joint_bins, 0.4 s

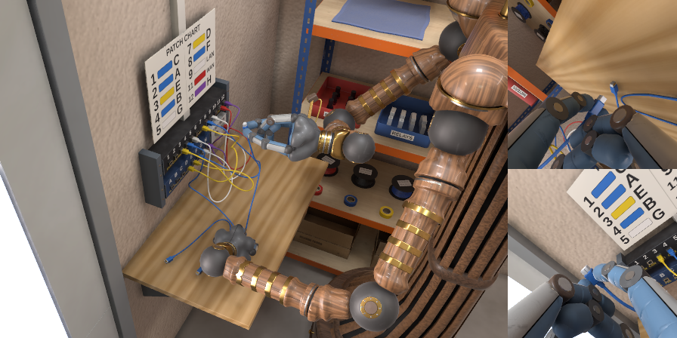R joints -17 44 -69 114 -47 -101 -122, 569 282 518, 99 12 -1, -1 0 -100, 0, tips 0 21 147, 14 1 181, 0 -24 104, -14 1 181. L joints 84 48 -97 88 -77 79 90, 566 301 95, 0 -82 -58, 0 58 -82, 0, tips 0 -21 146, 13 2 182, 0 25 104, -13 2 181. Torso joints 483. Base. Camera 266 1226 1254, 22 -72 -66, -94 -34 5

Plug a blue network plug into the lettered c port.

130 126 126 130 127 128 128 0 128 128 128 128 128 128 128 128 128 128 128 128 128 128 128 128 128 128 128 0 128 128 128 128 128 128 128 128 128 128 128 128 128 128 128 128
